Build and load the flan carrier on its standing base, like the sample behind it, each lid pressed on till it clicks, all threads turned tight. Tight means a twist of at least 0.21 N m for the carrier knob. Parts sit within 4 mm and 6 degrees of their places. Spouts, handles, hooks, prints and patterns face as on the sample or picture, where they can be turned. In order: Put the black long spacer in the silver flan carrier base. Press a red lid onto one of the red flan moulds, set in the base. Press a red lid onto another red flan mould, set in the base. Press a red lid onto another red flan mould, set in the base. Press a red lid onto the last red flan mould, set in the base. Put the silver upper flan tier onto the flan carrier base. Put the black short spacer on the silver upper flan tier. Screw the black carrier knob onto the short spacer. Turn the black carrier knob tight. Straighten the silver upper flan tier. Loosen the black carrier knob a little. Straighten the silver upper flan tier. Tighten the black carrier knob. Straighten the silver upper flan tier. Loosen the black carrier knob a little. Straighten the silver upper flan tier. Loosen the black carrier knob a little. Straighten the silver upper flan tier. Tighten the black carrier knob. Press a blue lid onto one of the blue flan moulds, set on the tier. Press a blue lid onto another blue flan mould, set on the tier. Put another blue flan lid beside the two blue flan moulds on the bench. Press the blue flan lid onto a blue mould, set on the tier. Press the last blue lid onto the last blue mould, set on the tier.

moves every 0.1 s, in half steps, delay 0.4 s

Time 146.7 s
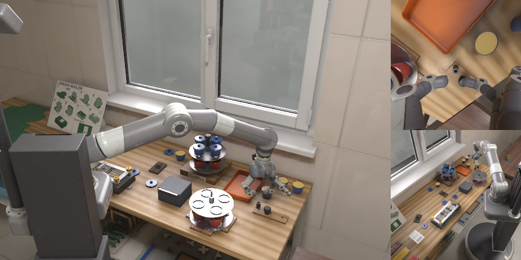C528 R569755570499600499599501517030t500472658i530622659m500526660r470623659e482649542

R501552502
R500544500
R500534500
R500524500
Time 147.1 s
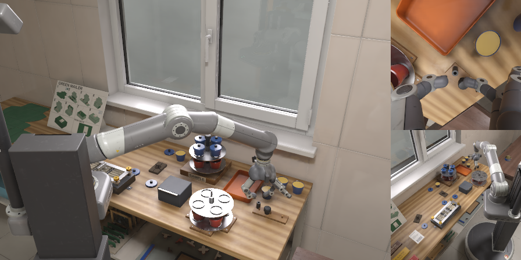C528 R569759570500600500599500517030t500472658i530622659m500526660r470623659e483651542

R499518498
R500508500
hold
hold
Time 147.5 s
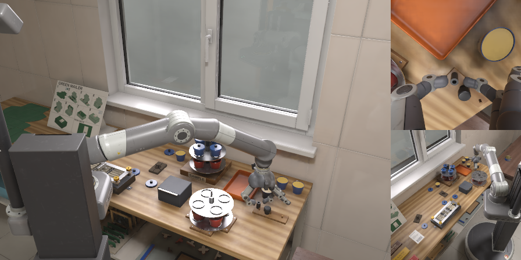C528 R569768570500600500599500517030t500472658i530622659m500526660r470623659e484657542

Rt500504500i500503498m500496500r500502498
Rt500505500m500495500
Rm500495500
Rt500504500m500495500
Rm500495500
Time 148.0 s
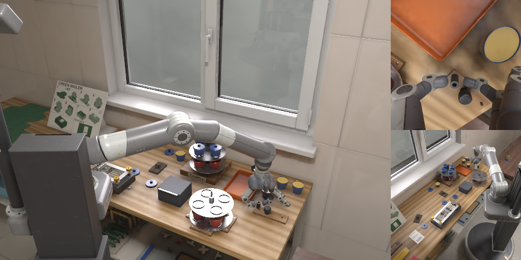C528 R569770570500600500599500517030t500472658i530622659m500526660r470623659e484658542

Rt500503500m500495500
Rt500504500m500495500
Rm500495500
Rt500501498i500499501m500497498r500502498
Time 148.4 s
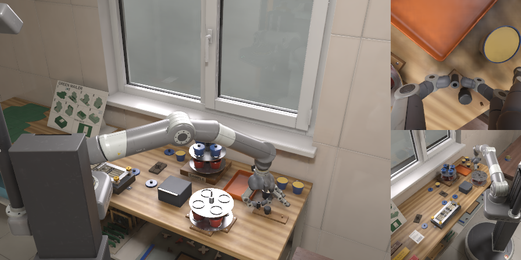C528 R569770570500600500599500517019t500477658i530624657m500519660r470622660e484658542

Rt500503497i500494505m500493496r500498501
R500498500t500505496i500493506m500490494r500494505
R500482500i500492506m500491495r500493506
R496460498t500507497i500492506m500490495r500494504
